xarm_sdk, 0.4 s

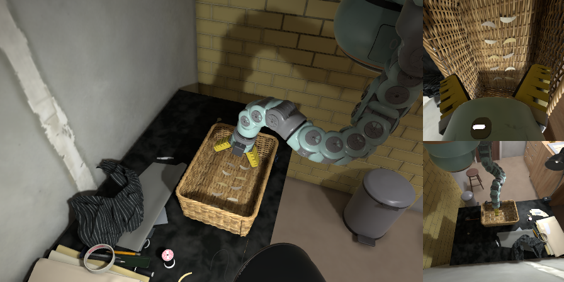R 285 -352 141, 0 -22 -98, 0 98 -22, 87. Camera 892 -209 818, -67 -25 -70, -35 94 0
arm.set_servo_cartesian([284.8, -352.1, 141.0, -167.5, -0.3, -179.9])
arm.set_gripper_position(848)

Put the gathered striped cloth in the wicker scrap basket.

arm.set_servo_cartesian([308.8, -335.6, 65.8, -167.4, -0.3, -180.0])
